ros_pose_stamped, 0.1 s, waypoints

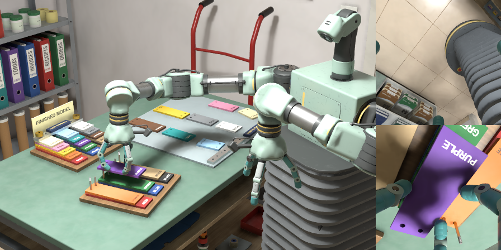R 611 -349 927, 8 6 -100, 82 57 10, 62, tips 0 -44 146, 30 21 146, -30 21 146. L 427 150 1050, 0 0 -100, 0 -100 0, 142, tips 0 82 147, 71 -41 147, -71 -41 147. Base. Camera 1285 1147 1840, -48 -77 -43, -85 53 -1
right_pose: {position: {x: 0.6111, y: -0.3493, z: 0.9269}, orientation: {x: 0.463, y: 0.885, z: 0.044, w: 0.023}}
right_gripper: {position: 0.0624}
right_thumb: {thumb_x: 0.0000, thumb_y: -0.0442, thumb_z: 0.1465}
right_index: {index_x: 0.0301, index_y: 0.0213, index_z: 0.1458}
right_middle: {middle_x: -0.0298, middle_y: 0.0211, middle_z: 0.1459}
left_pose: {position: {x: 0.4273, y: 0.1500, z: 1.0501}, orientation: {x: -1.000, y: 0.000, z: 0.001, w: 0.000}}
left_gripper: {position: 0.1421}
left_thumb: {thumb_x: 0.0000, thumb_y: 0.0820, thumb_z: 0.1466}
left_index: {index_x: 0.0711, index_y: -0.0410, index_z: 0.1465}
left_middle: {middle_x: -0.0711, middle_y: -0.0410, middle_z: 0.1465}
base: {forward: 0.0000, left: 0.0000, turn_left: 0.000}

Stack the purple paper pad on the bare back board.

right_pose: {position: {x: 0.6103, y: -0.3498, z: 0.9225}, orientation: {x: 0.466, y: 0.884, z: 0.039, w: 0.021}}
right_gripper: {position: 0.0466}
right_thumb: {thumb_x: 0.0000, thumb_y: -0.0379, thumb_z: 0.1456}
right_index: {index_x: 0.0304, index_y: 0.0179, index_z: 0.1456}
right_middle: {middle_x: -0.0305, middle_y: 0.0170, middle_z: 0.1455}
left_pose: {position: {x: 0.4268, y: 0.1493, z: 1.0503}, orientation: {x: -1.000, y: 0.000, z: 0.000, w: 0.000}}
base: {forward: 0.0004, left: 0.0001, turn_left: 0.000}
